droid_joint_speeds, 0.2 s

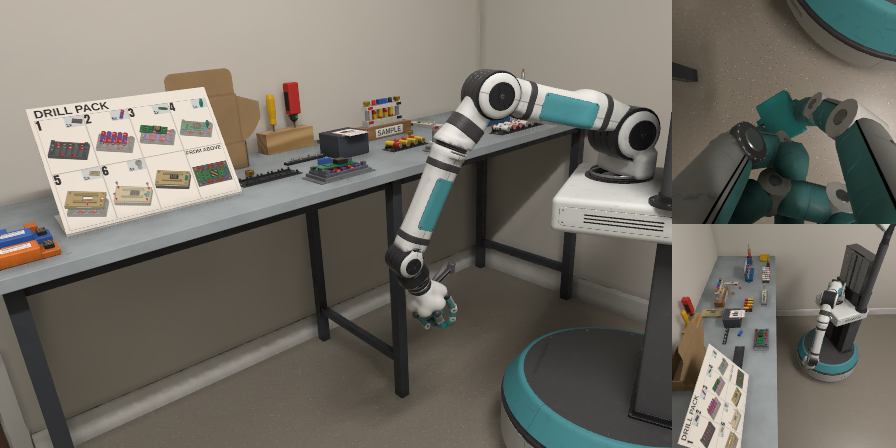R joints -45 64 91 -17 53 -42, 404 267 472, -15 -47 -87, -22 87 -44, 16, tips 0 13 131, 19 -2 150, -14 -18 85, 9 -7 109, -18 -3 150. Torso joints 456. Base. Camera -60 1357 1183, 54 -77 -34, -83 -55 -8

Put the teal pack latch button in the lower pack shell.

[-0.23, -0.19, -0.18, -0.27, 0.24, -0.24, 0.83, 0.000, 0.000, 0.000, 0.000, 0.000, 0.000, 0.000, 0.000, 0.000, 0.000, 0.000, 0.000, 0.000, 0.000, 0.000, 0.000, 0.000, 0.000, 0.00]
